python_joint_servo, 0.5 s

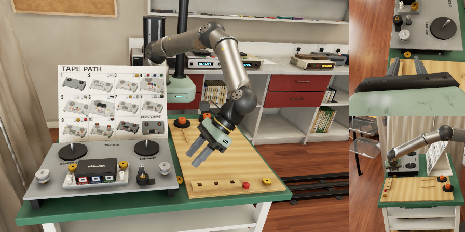R joints -36 65 -40 63 -2 62 98, 701 57 91, 9 -60 -79, -99 -13 -1, 40. Torso joints 577. Base. Camera 1234 -109 509, -88 17 -45, 16 99 5
arm.servo_j([-0.622, 1.140, -0.692, 1.107, -0.036, 1.089, 1.718])
arm.gripper.move(0.040)
torso.move(0.577)
base.move(0.000, 0.000, 0.000)

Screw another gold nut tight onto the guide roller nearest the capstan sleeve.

arm.servo_j([-0.618, 1.209, -0.698, 1.103, -0.031, 1.047, 1.776])
